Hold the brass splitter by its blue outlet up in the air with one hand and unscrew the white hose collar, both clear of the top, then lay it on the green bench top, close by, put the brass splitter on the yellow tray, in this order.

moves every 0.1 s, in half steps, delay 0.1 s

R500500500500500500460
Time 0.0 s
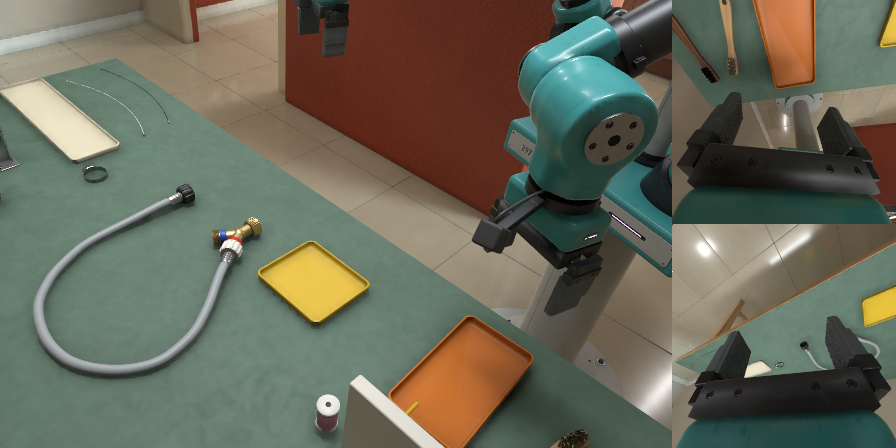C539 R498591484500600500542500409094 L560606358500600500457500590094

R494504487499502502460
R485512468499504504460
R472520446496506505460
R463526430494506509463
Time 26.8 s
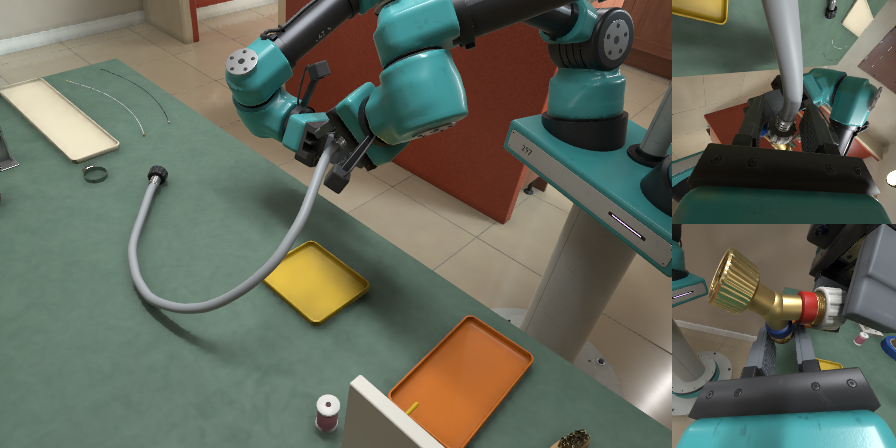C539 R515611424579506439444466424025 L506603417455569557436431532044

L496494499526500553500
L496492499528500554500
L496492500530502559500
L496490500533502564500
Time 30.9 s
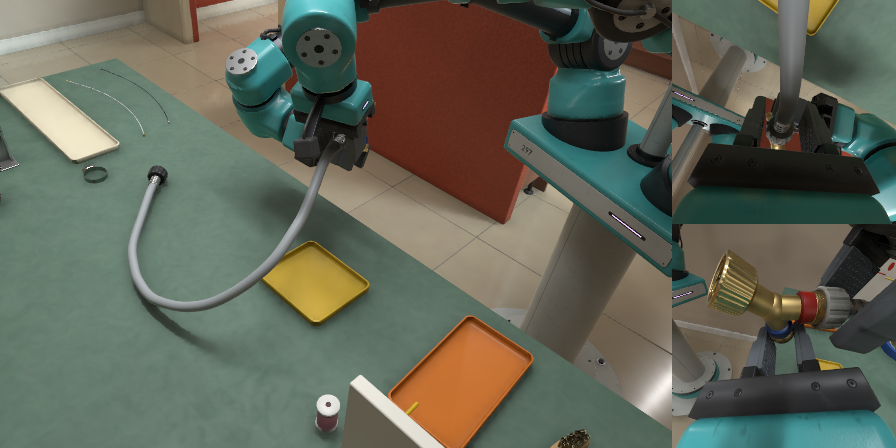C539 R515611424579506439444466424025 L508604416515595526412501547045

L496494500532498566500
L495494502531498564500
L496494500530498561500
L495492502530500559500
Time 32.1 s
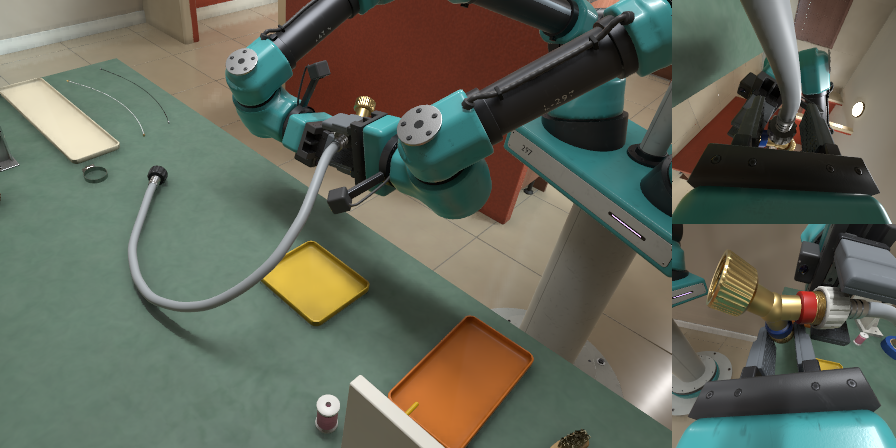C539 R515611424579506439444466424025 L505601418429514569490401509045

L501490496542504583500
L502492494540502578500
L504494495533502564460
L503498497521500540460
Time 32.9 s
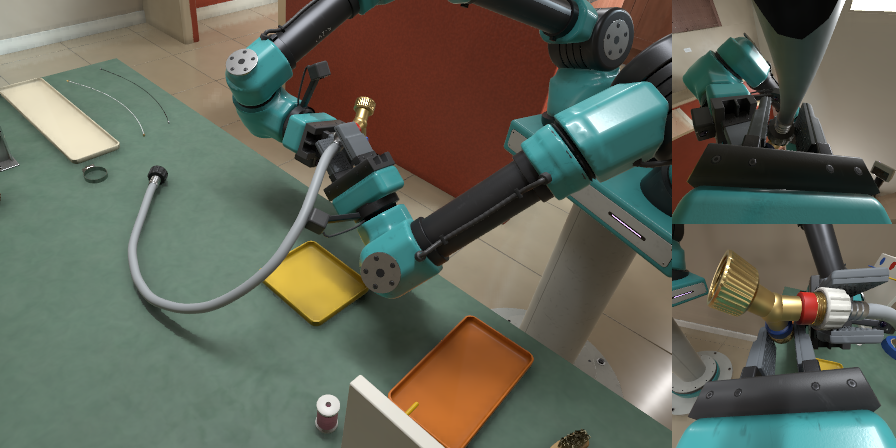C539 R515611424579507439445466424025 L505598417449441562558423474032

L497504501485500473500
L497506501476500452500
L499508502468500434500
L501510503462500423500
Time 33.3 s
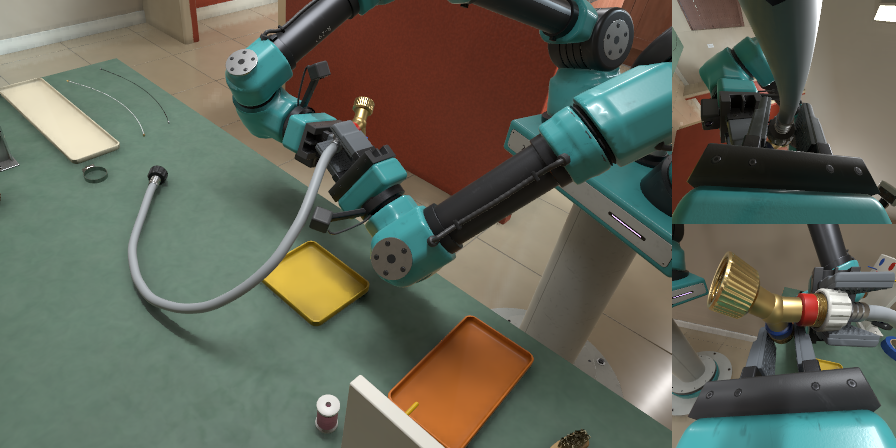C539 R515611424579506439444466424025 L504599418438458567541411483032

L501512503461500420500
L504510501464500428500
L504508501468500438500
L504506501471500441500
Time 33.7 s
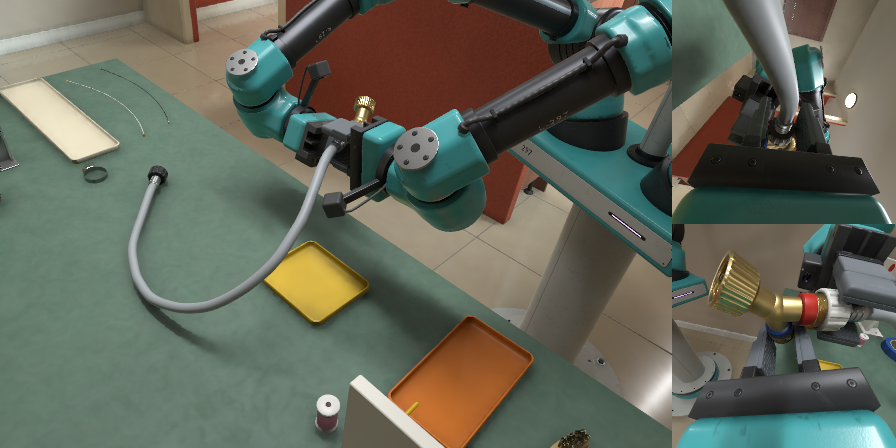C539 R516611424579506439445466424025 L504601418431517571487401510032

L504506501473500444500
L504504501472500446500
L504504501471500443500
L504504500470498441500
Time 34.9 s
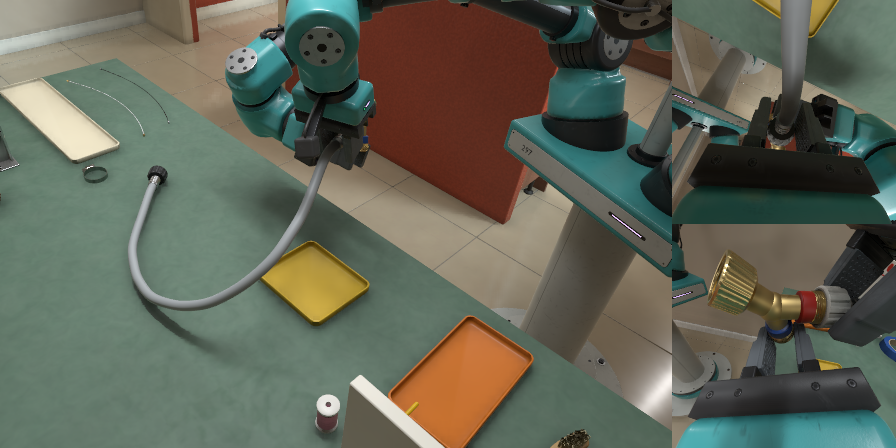C539 R515611424579506439444466425025 L508604416517596524412504548032

hold
L499498502499500497500
L499498502
hold
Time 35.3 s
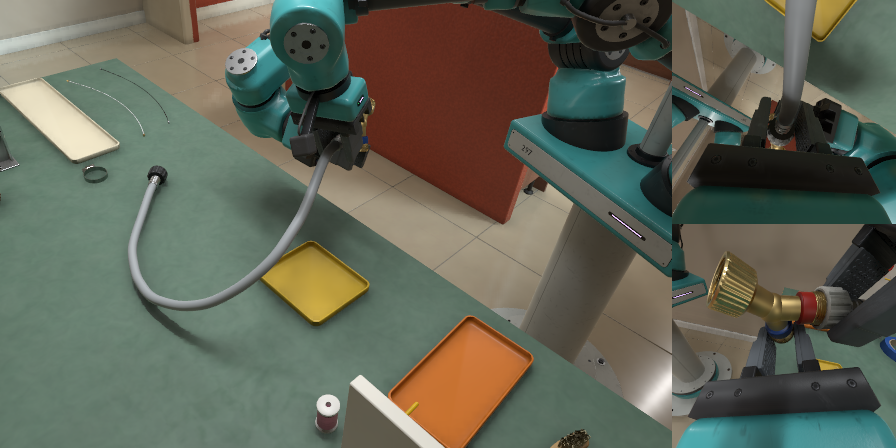C539 R515611424579506439444466424025 L508604415526595519413515546032

L499498502500500500513
L499498502505500509500
L497500501512500524500
L497500501523498541500
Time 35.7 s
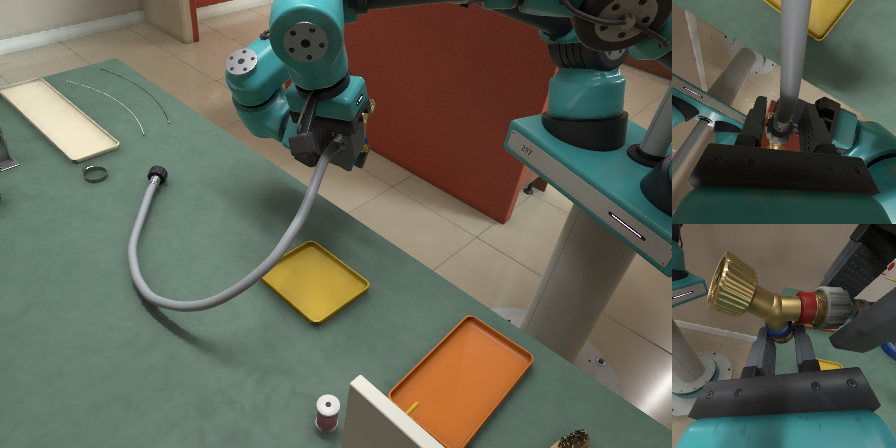C539 R515611424579506439444466424025 L508604416525595520413513547045

L496498505529498557500
L495496502533496564500
L495494502533498564500
L495494502533498564500
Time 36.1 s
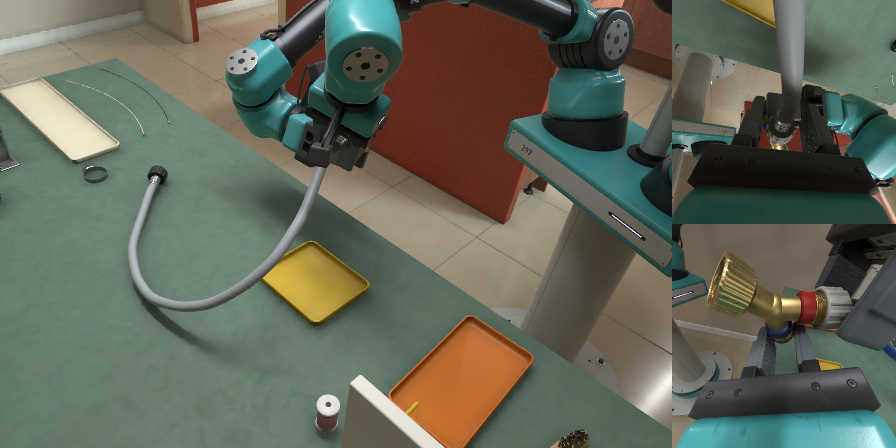C539 R515611424579506439444466424025 L507604417487591539415470544045

L496494500531498564500
L496496499526500555500
L496494499520500542460
L496496500512500524460
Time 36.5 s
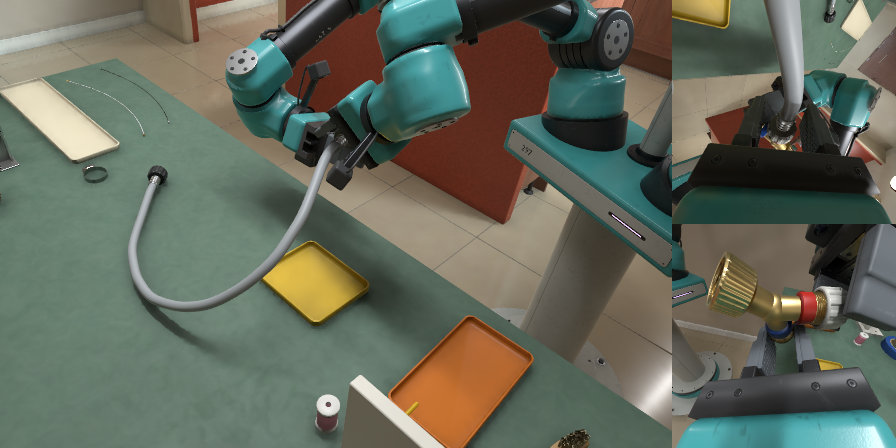C539 R515611424579506439444466424025 L506603417450567556439428532045

L498498499505502509460
L500500500502502501490
L501500498498500495490
L503502499491500479490
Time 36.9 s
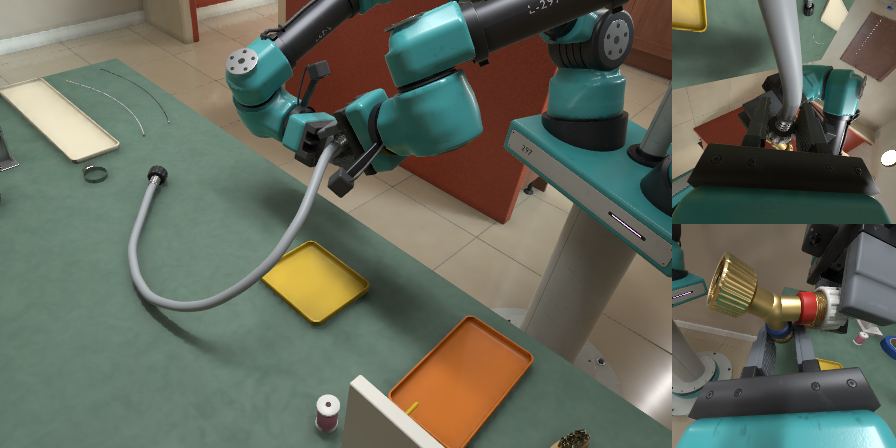C539 R515611424579506439444466424025 L505603417444558559447420528033

L503504499482502463500
L502506501475502449500
L504506500470502439500
L505506498466500433500
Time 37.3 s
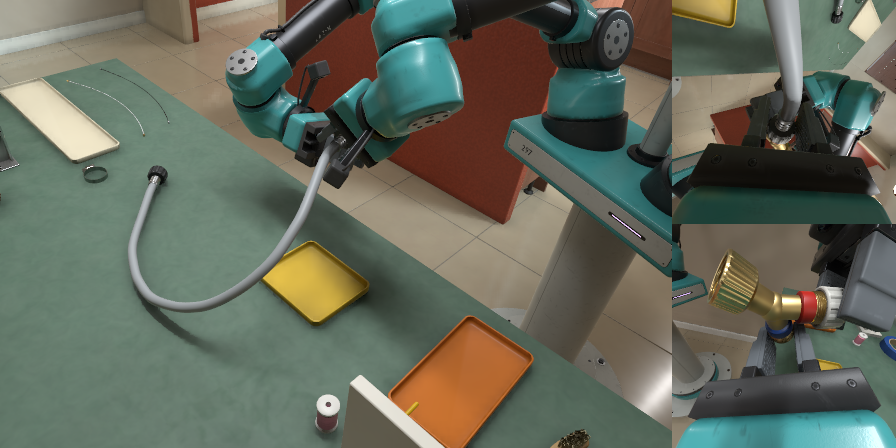C539 R515611424579506439444466425025 L506603417462577552430440537033

L506506496463500430500
L506504496464500432500
L506502496469498443500
L505502498476498458500
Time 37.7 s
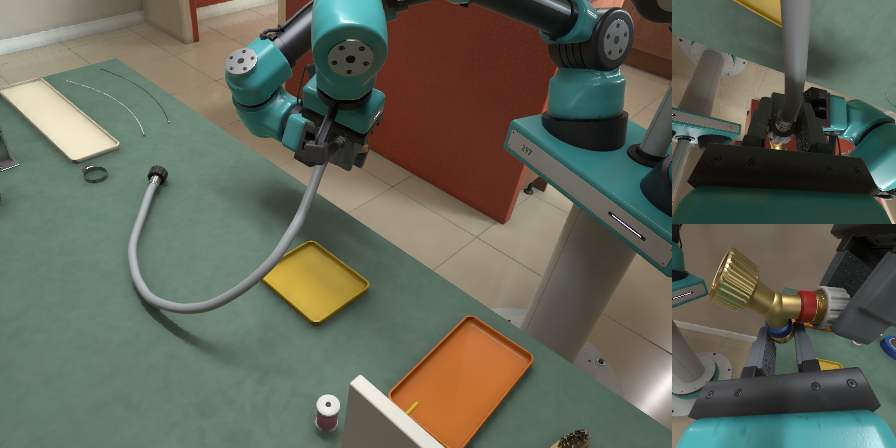C539 R515611424579506439444466424025 L508604416507595530412492547033

L503502499486498475500
L500502500494500489500
L499500502498500495500
L499500502
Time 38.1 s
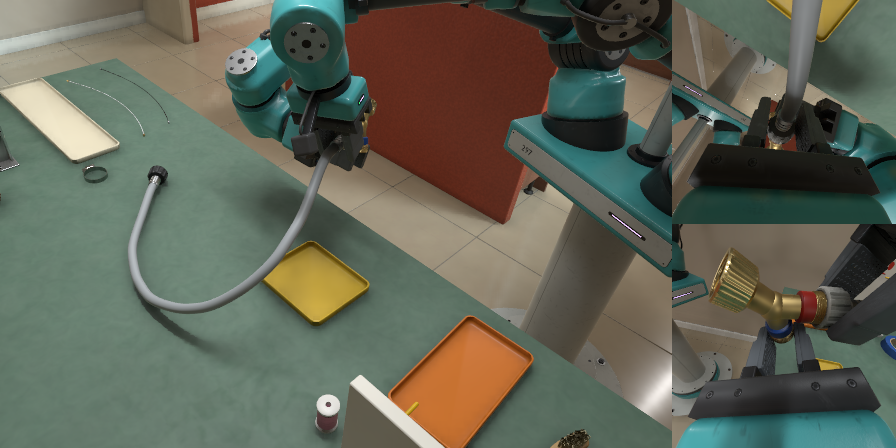C539 R515611424579506439444466424025 L508604415527594519412516545033

hold
L500500500500500500512
L497500501506500511500
L495500502515500527500
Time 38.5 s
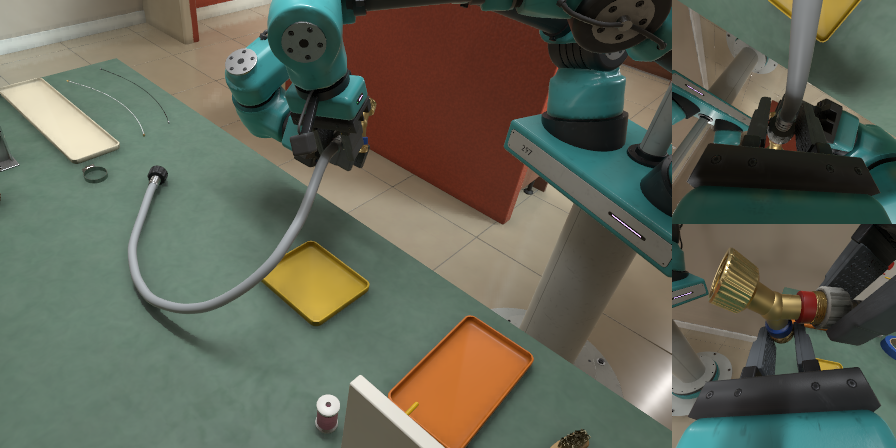C539 R515611424579506439444466424025 L508604416528594518413517545033

L496500500524500544500
L495500502531500557500
L495496502536500566500
L495494502536500566500
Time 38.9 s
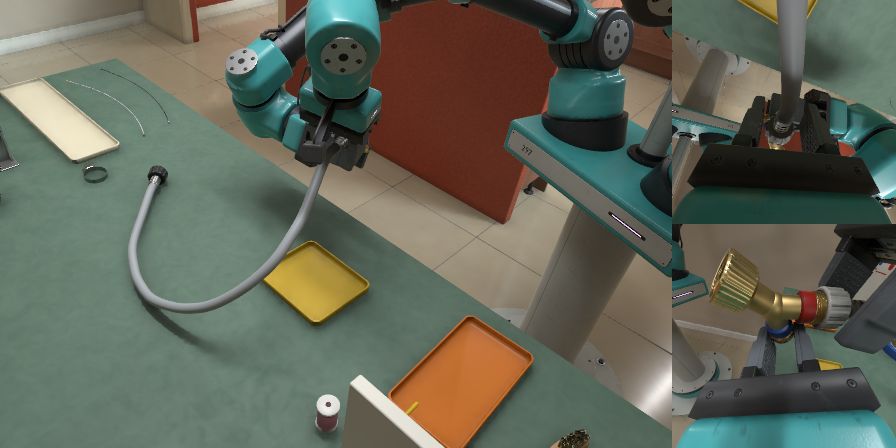C539 R515611424579506439444466424025 L507605416499594534413483546045

L496494500533498563500
L495494502532498560500
L497494501531500557500
L496494500529500557500
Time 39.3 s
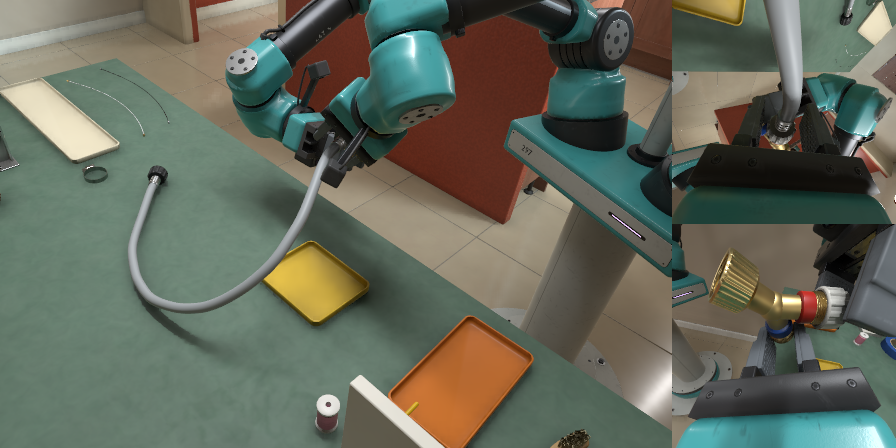C539 R515611424579506439444466424025 L506603417458573555432435535045

L496494500526500553500
L497494501528502554500
L497494501531502557500
L496494499532502560500
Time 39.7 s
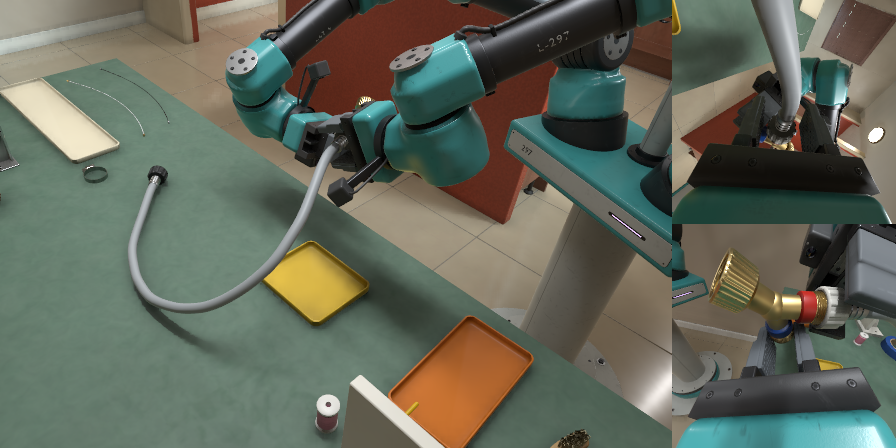C539 R515611424579506439444466424025 L505602418436538566465408519045

L497490497532502562500
L498490499537502570500
L499490497543500581500
L502492494543500581500
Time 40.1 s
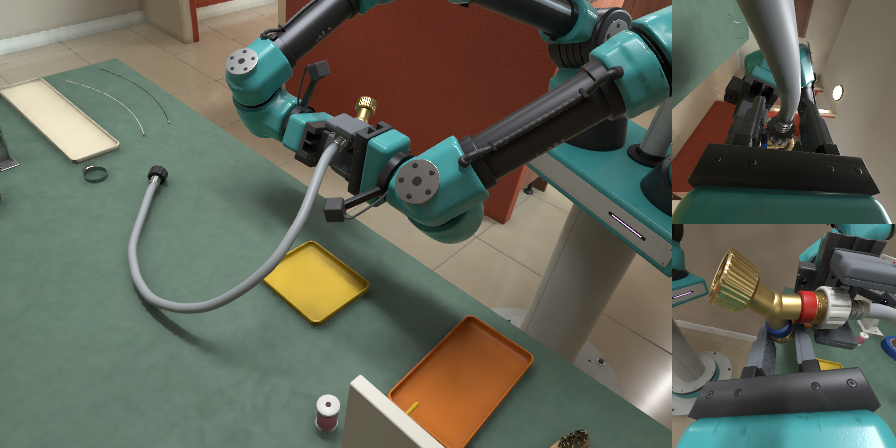C539 R515611424579506439444466424025 L505600418429497571504400500045

L504494495537500570500
L503496497524500548460
L501500498512500524460
L501500498505500509460
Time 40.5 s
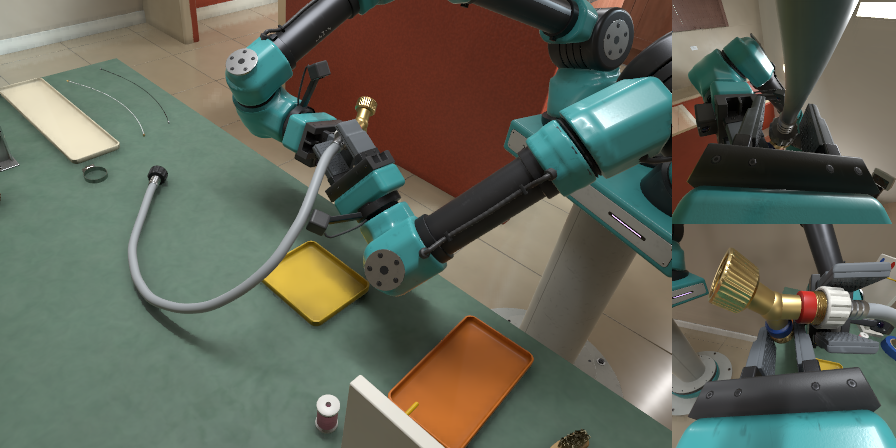C539 R515611424579506439444466424025 L505599417445444563553419475045

L500502500502500501466
hold
hold
L500502500497500492500
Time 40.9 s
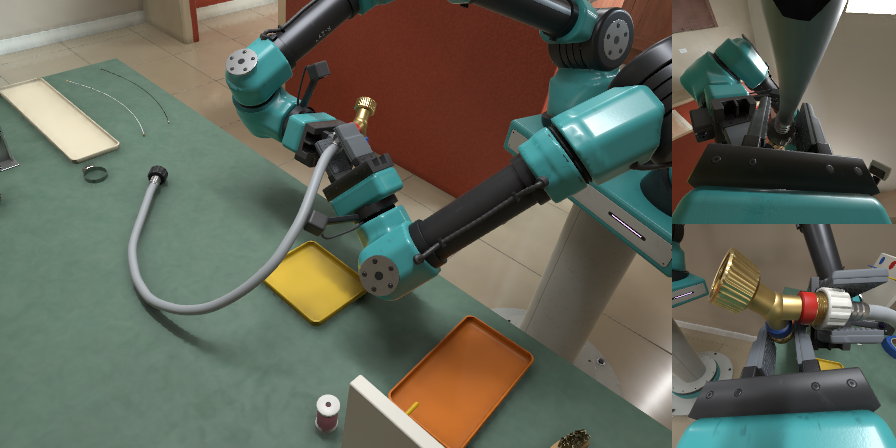C539 R515611424579506439444467424025 L505598417449439561558424472033

L499504502490500477500
L497506501478502457500
L497508503468502438500
L499510504462502427500
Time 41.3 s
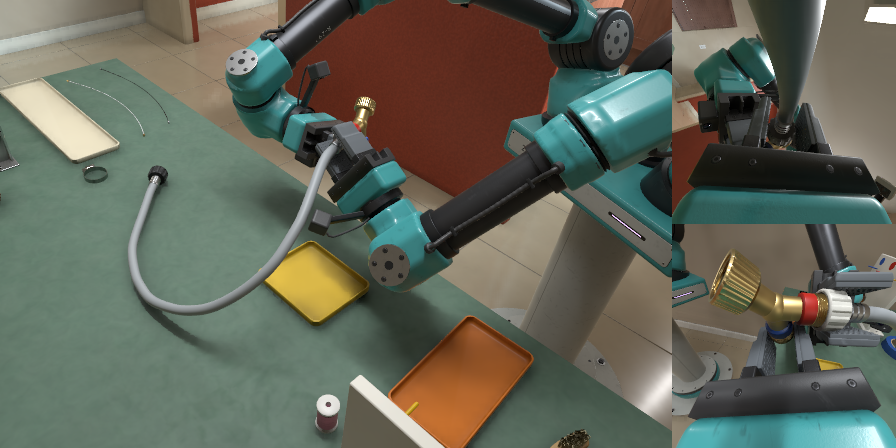C539 R515611424579506439444466424025 L504599417440454565544413479032

L501510503460502422500
L504510501461502424500
L504508501466500433500
L504508501468500438500
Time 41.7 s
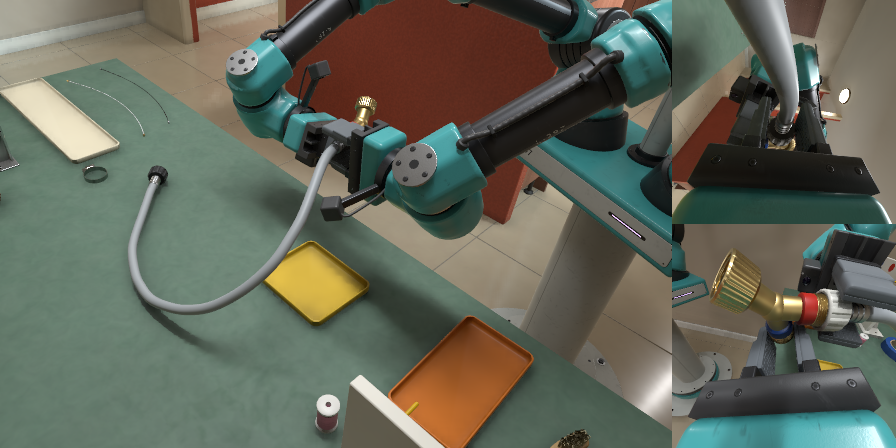C539 R516611424579506439445466424025 L504601418431504572497400503032

L504506501470500441500
L504504501471500443500
L504504501471500443500
L504504500470498441500
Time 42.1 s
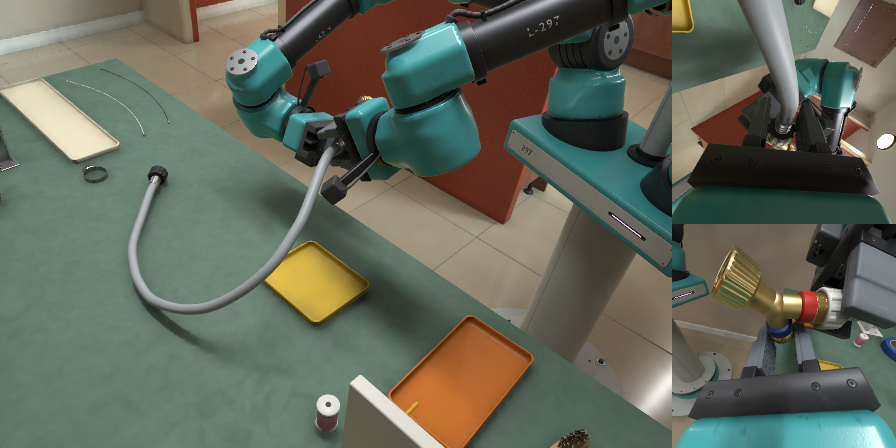C539 R516611424579506439445466424025 L505603417446555564450418529032

L504504500468498438500
L506504500464498434500
L507504498461498431500
L507502498462496431500
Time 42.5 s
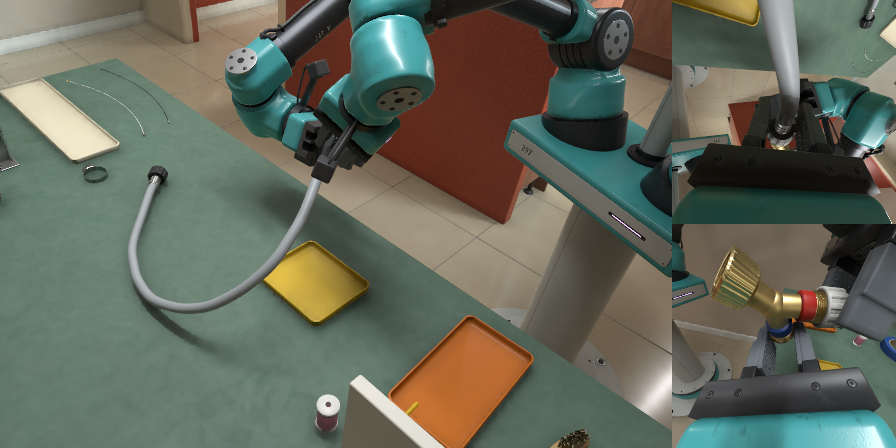C539 R515611424579506439444466424025 L506604416474583549424451543032

L507500498468496440500
L504500500473498453500
L502500501484500470500
L502500501493500484500
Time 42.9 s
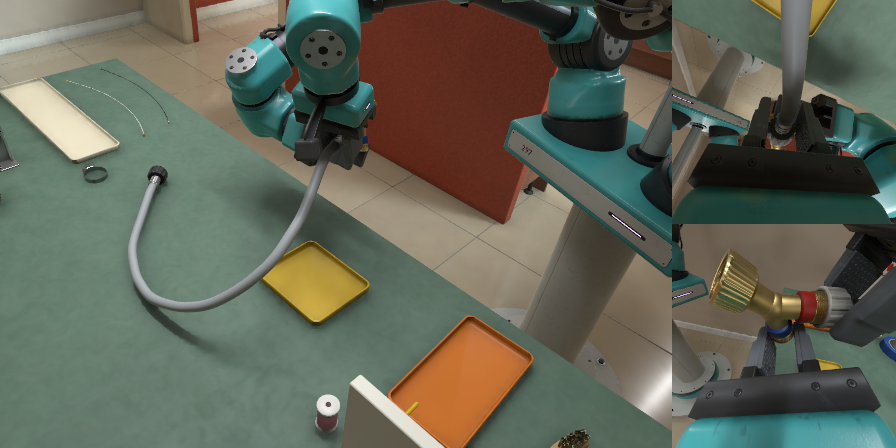C539 R515611424579506439444466424025 L508604415520595523412507548032

hold
L501498503499500497500
hold
L499498502
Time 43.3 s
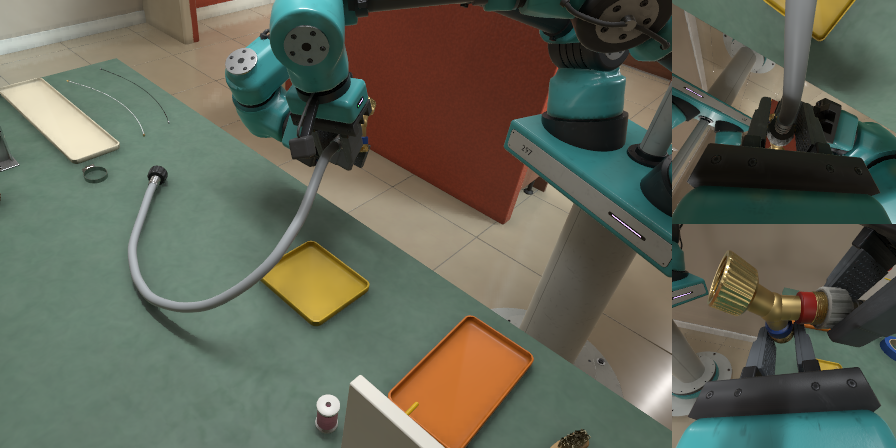C539 R515611424579506439444466424025 L508604415526594520413515547032

hold
hold
L499498504509500516513
L496498505519500533500
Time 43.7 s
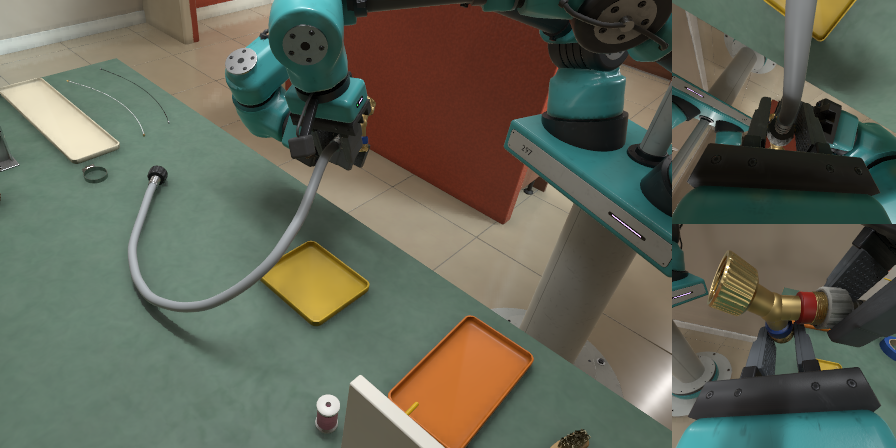C539 R515611424579506439444466425025 L508604415527594520413515547032

L497496503528498550500
L495498502532498562500
L496494500534498567500
L495496502533498564500
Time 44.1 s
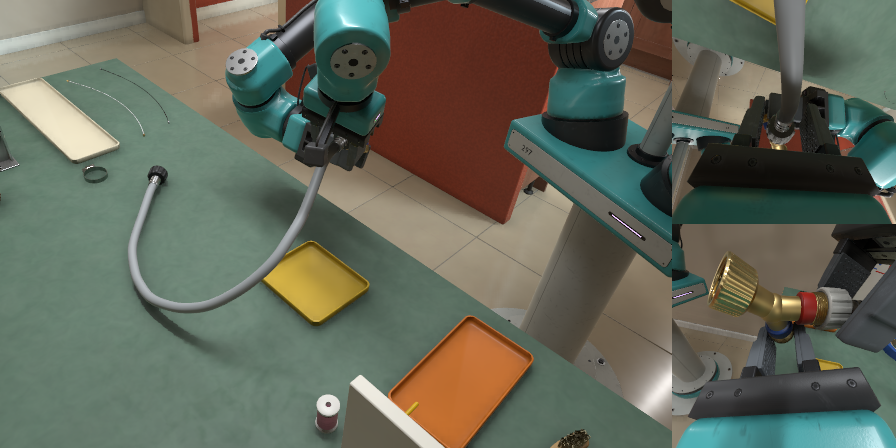C539 R515611424579506439444466424025 L507604416494593537414476546045

L496496500532498562500
L496494500530500559500
L496494499529502557500
L496494500530502555500
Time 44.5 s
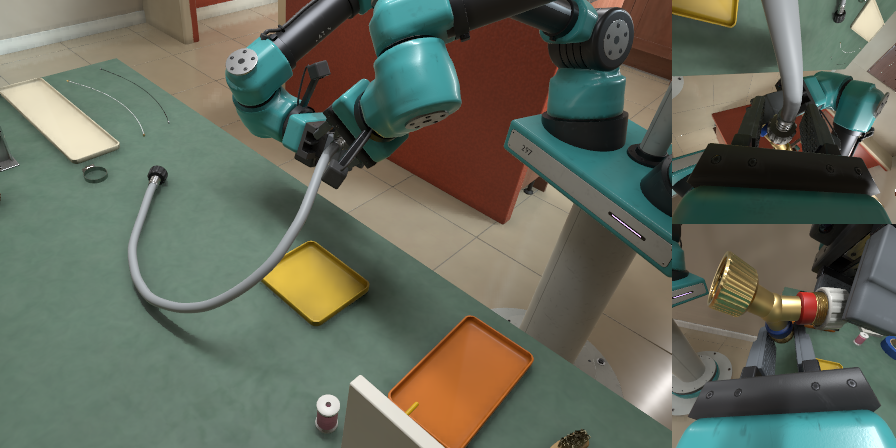C539 R515611424579506439444466424025 L506604417459574554433436536045

L496494500530500555500
L497494501529502557500
L498492499530502559500
L496492499532502562500
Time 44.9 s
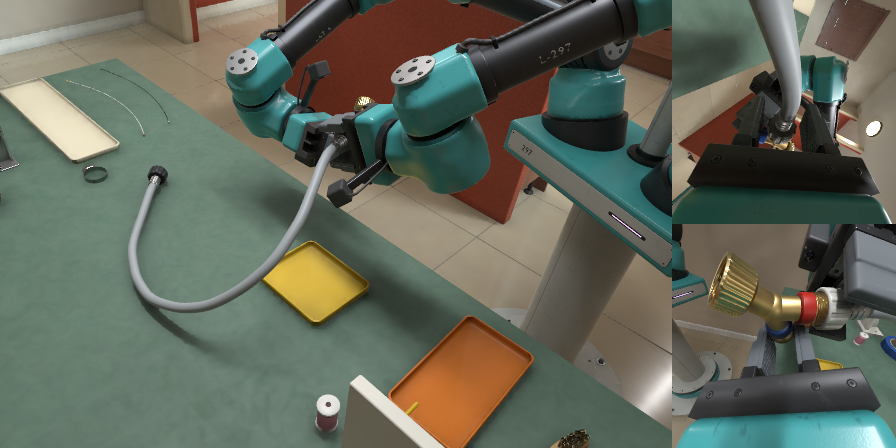C539 R515611424579506439444466424025 L505602418434533567471406518045

L497490497535502565500
L499490497541502576500
L501490496544502584500
L502494494539502576500
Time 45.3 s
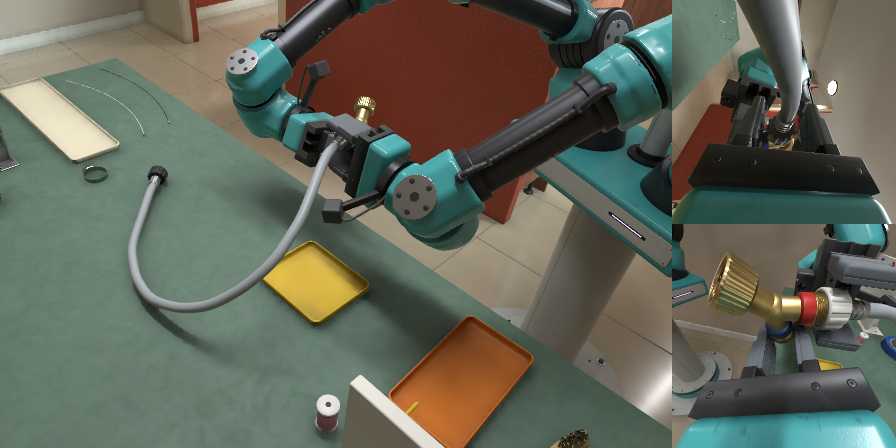C539 R515611424579506439444466424025 L505600418431482570519402493045

L504496495529500557460
L503498497518500531460
L501500498506500511460
L501502498
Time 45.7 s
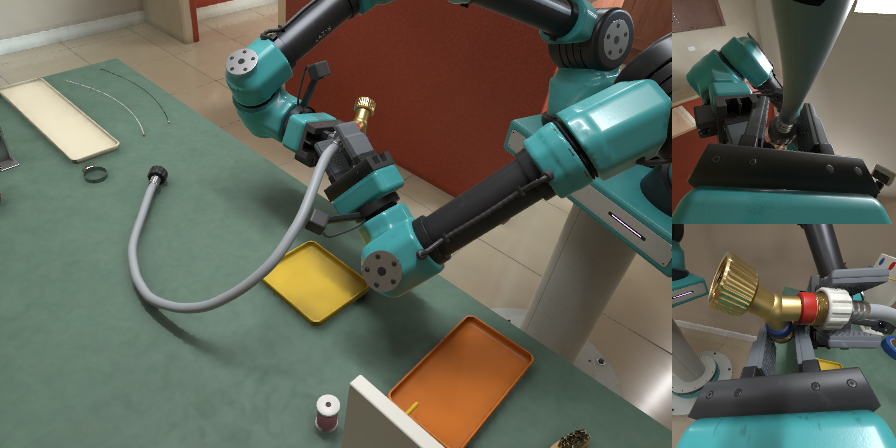C539 R515611424579506439444466424025 L505599417448442562556422474034

L501502498499500497500
L498504499491500484500
L497504501483500467500
L497506501472500446500
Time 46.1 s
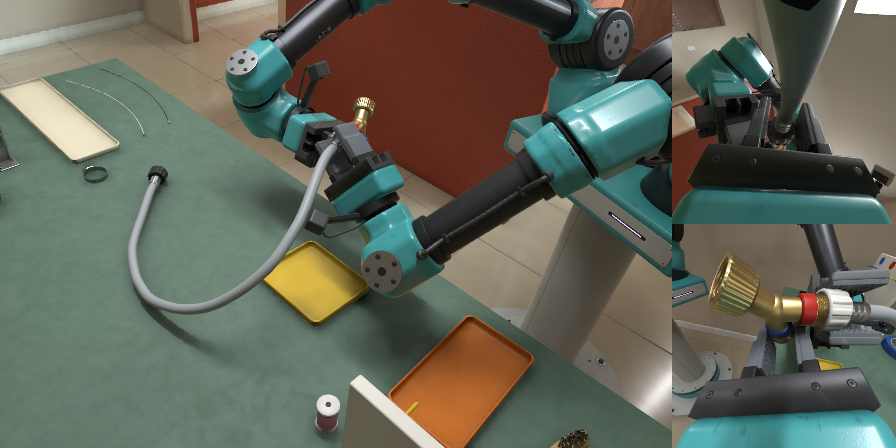C539 R515611424579506439444466424025 L505599417446445564553419476032

L499510502463500430500
L501510503460500422500
L502510501462502423500
L504508500465500430500
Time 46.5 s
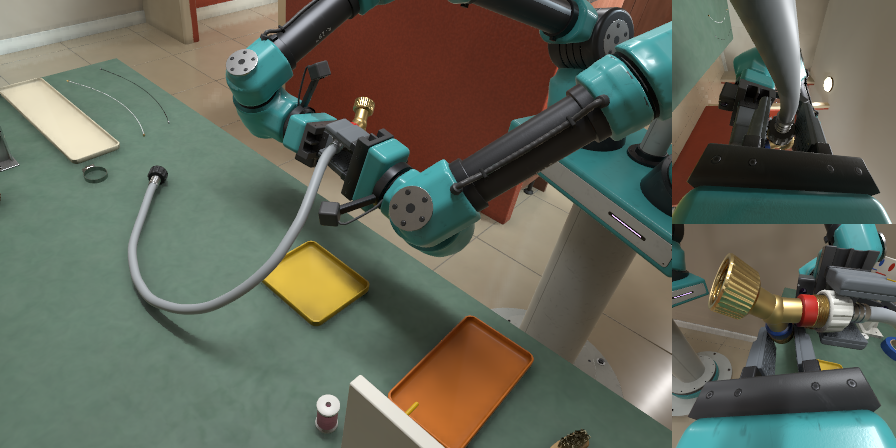C539 R516611424579506439444466424025 L504601418430493571509400499032

L503508499468498438500
L504506500470500441500
L503506499471500443500
L503504499470500445500
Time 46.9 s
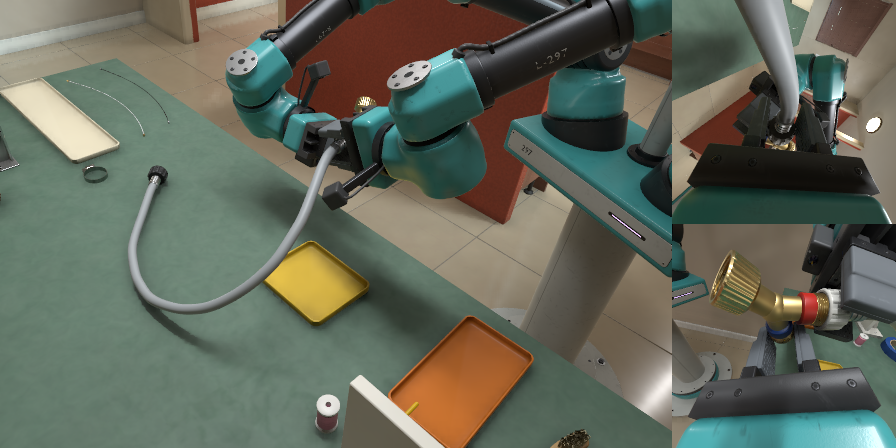C539 R516611424579506439444466424025 L505603417439543567462410523032

L504506500469500443500
L504504500468498440500
L505504498465498437500
L505504498462496431500
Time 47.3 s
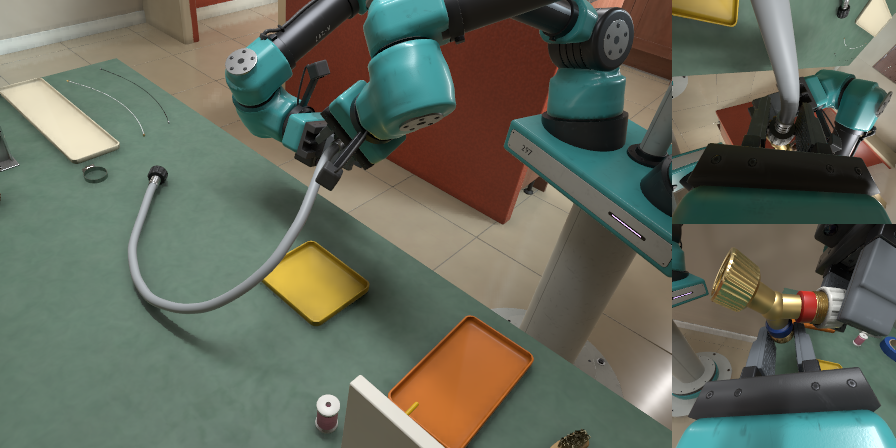C539 R515611424579506439444466424025 L506604417466578553429442540032

L508502497460496428500
L506500496463498436500
L505500498470498450500
L503500499480498464500
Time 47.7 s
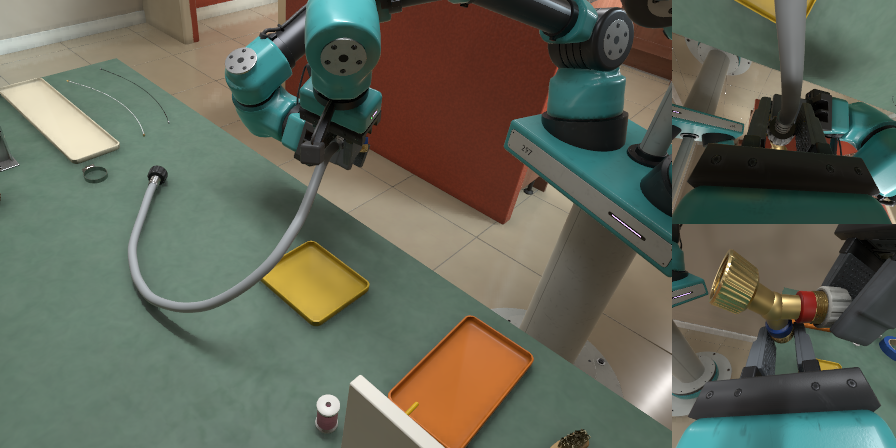C539 R515611424579506439444466425025 L507604416510595528412495548032

L503498499488498480500
L500498500495500491500
hold
hold
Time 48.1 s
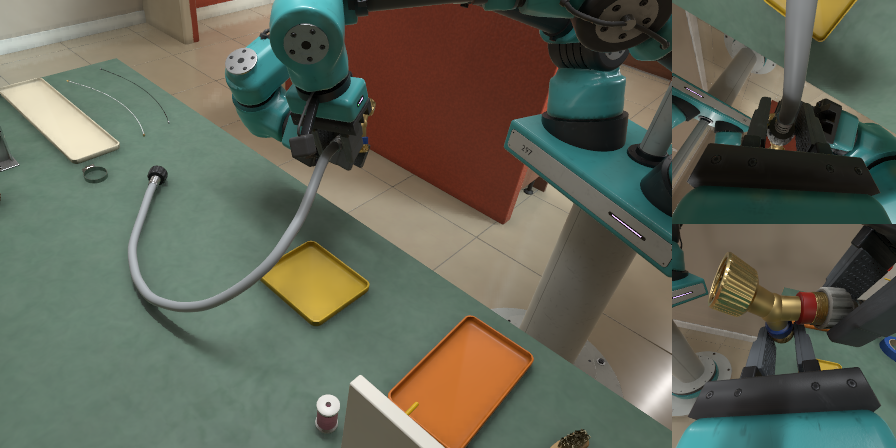C539 R515611424579506439444466424025 L508604415527594519413515547032

hold
L497498501509500516512
L497498503519500533500
L497498501526498549500
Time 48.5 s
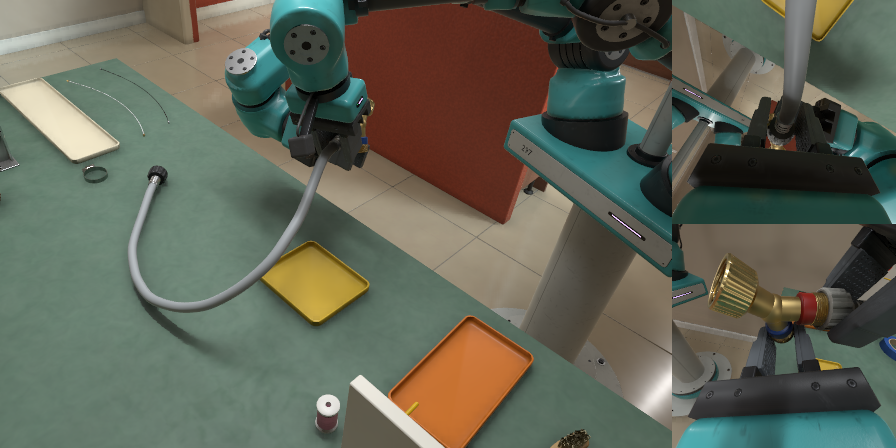C539 R515611424579506439444466424025 L508605416522595521412510547035

L495500502530496559500
L496496500533496564500
L495496502532498562500
L497494501530500561500
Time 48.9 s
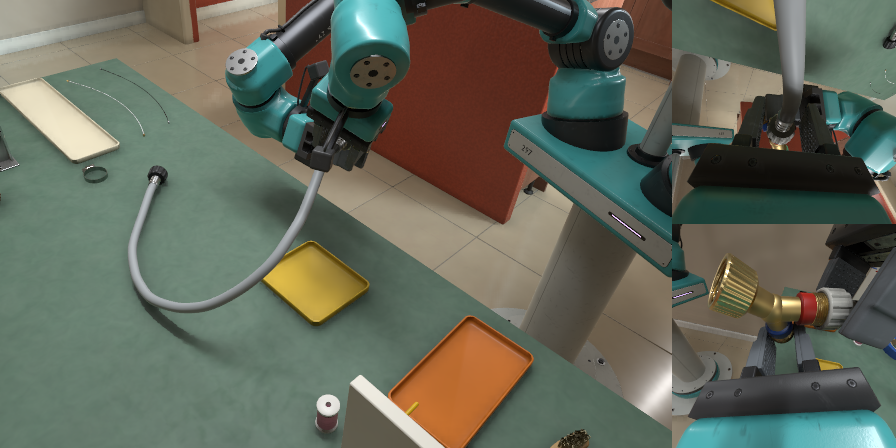C539 R515611424579506439444466424025 L507604416489592538415471544044

L497494501528500560500
L496494500527500556500
L496496500528502554500
L496494500528502554500
